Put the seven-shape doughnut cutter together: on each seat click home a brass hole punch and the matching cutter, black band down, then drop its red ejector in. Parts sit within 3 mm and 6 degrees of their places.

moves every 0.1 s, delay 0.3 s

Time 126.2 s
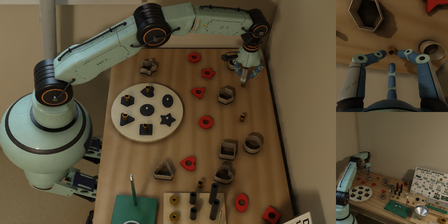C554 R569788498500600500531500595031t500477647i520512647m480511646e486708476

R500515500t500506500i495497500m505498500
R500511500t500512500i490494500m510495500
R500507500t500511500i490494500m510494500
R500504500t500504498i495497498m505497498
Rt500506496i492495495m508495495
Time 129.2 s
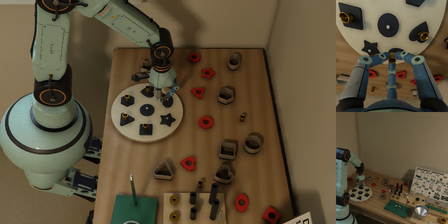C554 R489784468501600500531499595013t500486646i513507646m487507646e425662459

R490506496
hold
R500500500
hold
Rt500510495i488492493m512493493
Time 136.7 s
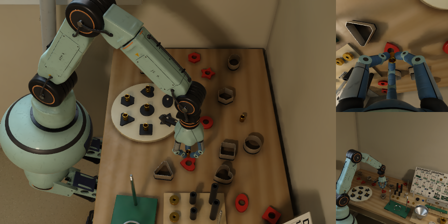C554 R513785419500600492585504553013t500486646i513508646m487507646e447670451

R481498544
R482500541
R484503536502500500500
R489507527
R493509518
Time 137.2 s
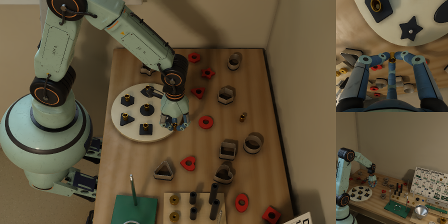C554 R502783443500600493585503553013t500486646i513507646m488507646e435664458

R497506509
hold
R500500500
hold
hold
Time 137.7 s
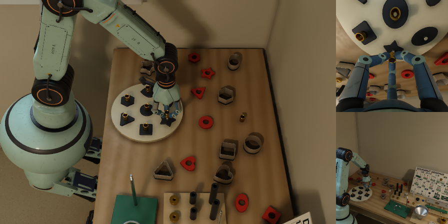C554 R497786454500600495585503553013t500486646i513507646m488507646e434664459

R500501500
R500503499
R500503499
R500503500
R500503501
R500503500
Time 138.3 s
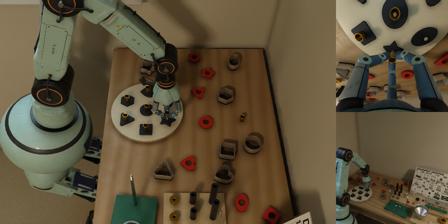C554 R497787453500600495585502553013t500486646i513507646m488507646e434664458

R500503500
R500503500t500507497i490495495m510494494
R500503500
R500503500
R500503500
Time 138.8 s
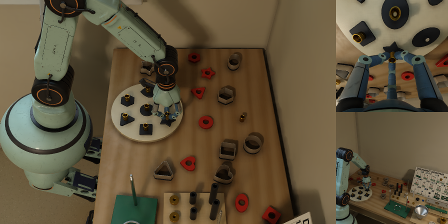C554 R497789454500600495585502553013t500486646i513507646m488507646e436665458

R500503500
R500503500
R500502500
R500501500
hold
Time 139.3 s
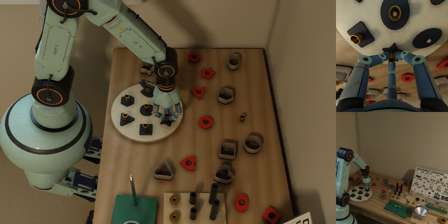C554 R497791454500600495585502553013t500486646i513507646m488507646e437665458

hold
R500501500t500512494i484490490m516491490
R500503500t500518490i477486484m523487484
R500504500
R500504500m523487484
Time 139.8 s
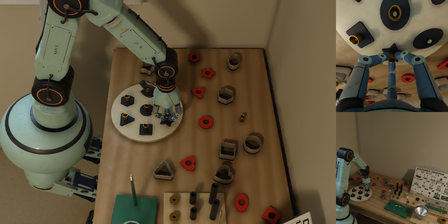C554 R497791454500600495585502553012t500486646i513507646m488507646e437665458

R500506500
R500507500
R500508500
R500509499
R500500500
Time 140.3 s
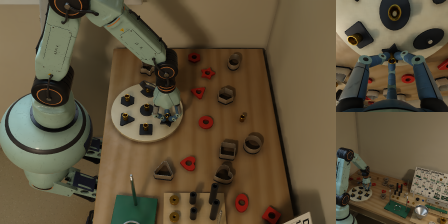C554 R497792454501600495585502553011t500487646i512507645m488506645e438665458

hold
hold
hold
hold
hold
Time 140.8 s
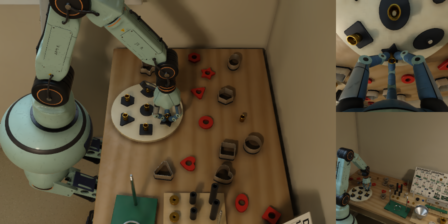C554 R497792454500600495585502553011t500487646i513507645m488506645e438666458

R499501499i478488486
Rt500509496i489494494m511494494
R499500499t500499500i500499500m500499500
R499499499t500497500i502501500m498501500
R500496500t500496500i503501500m497502500
R502487500t500492500i506503500m494504500
R507479500i507504500m493504500
R522480501i504503501m495503501
R539485502
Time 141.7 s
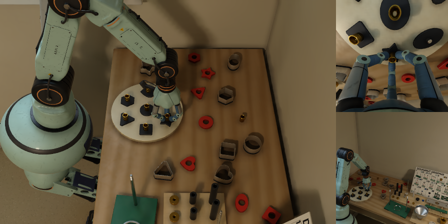C554 R498789454500600495585502553021t500481646i517509646m484509645e436665458

R547492503501500501500
R548495503t500499500
R549497503501500499500
R549500502502499499500
R549501502
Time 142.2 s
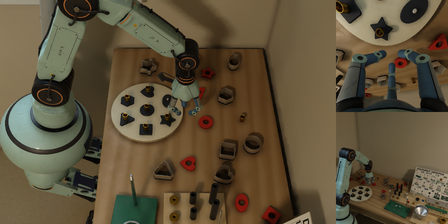C554 R518782455499600496585503553031t500477646i521512647m480512646e447669458

R549502503501500499500
R550503503
R549505502501500499500
R545507502
R539509502501500499500
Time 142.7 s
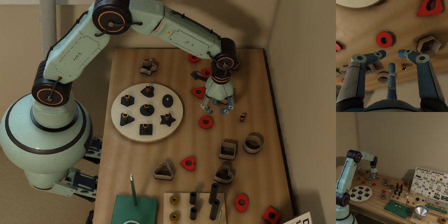C554 R545782457499600498585502553032t500476646i521512647m480512646e467682458

R528511502
R518511501
R509507500
R502502500
hold
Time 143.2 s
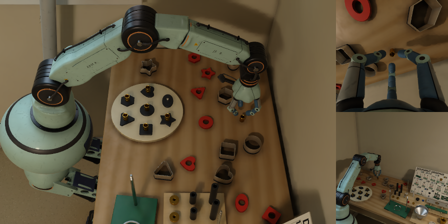C554 R564787458499600500585501553032t500476646i521512647m480512646e481698458

hold
R500507499
R499514497
R499516497
R499515499t500505500i495497500m505498500
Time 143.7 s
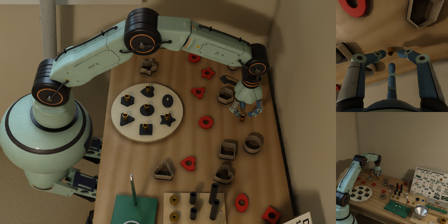C554 R564789458500600500585500553032t500476646i521512647m480512646e482698458

R500511500t500511500i489494500m510495500
R500507500t500511500m510494500
R500504500t500501500i496498499m503498499
Rt500503498i493496496m506496496
Rt500507496i490494494m510494494
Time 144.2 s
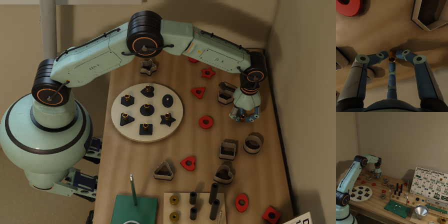C554 R564796457500600500585500553015t500485647i513507647m486508647e483701458

Rt500508496
hold
hold
R495491501
R487482503
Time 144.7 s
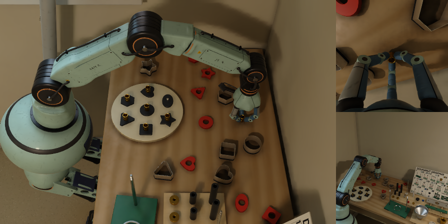C554 R564796457500600500585500553013t500485646i512506646m487507646e483701458

R474480508
R462483511
R456486513
R454489514
R453492513
